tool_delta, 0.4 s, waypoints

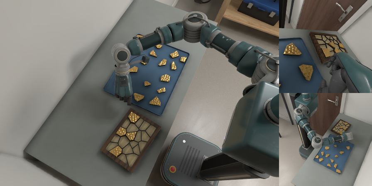R -50 853 376, 0 100 -1, 8 -1 -100, 24, tips 17 20 106, 16 74 107, 6 43 74, -10 41 64, -22 39 58. Base. Camera 1759, 0 91 42, 100 0 0

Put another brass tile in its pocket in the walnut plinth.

R537357510501500446501t499500500i500500500m500500499r500499501l501500501 B500500500
